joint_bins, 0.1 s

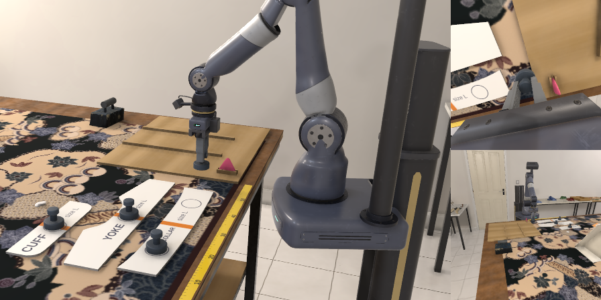R joints 19 20 112 0 48 -2, 368 -109 80, 0 0 -100, -29 -96 1, 25. Torso joints 446. Base. Camera 381 1291 614, -5 -94 -35, -100 4 4

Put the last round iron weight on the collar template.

113 128 128 128 128 143 0 128 128 128 128
